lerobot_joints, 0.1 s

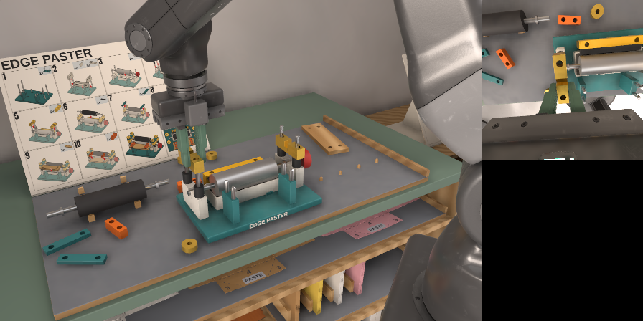R joints -1 36 91 0 53 34, 532 -56 966, 0 0 -100, -55 -84 0, 17. Torso joints 486. Base. Camera 122 483 1319, 44 -76 -48, -87 -49 -4
{"j1.pos": -1.2, "j2.pos": 35.6, "j3.pos": 91.1, "j4.pos": -0.1, "j5.pos": 53.1, "j6.pos": 34.5, "grip.pos": 16, "t1.pos": 486.0, "forward.pos": 0.0, "left.pos": 0.0, "turn_left.pos": 0.0}

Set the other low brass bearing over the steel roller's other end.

{"j1.pos": -1.2, "j2.pos": 35.8, "j3.pos": 91.3, "j4.pos": -0.1, "j5.pos": 52.5, "j6.pos": 34.6, "grip.pos": 0, "t1.pos": 486.1, "forward.pos": 0.0, "left.pos": 0.0, "turn_left.pos": 0.0}
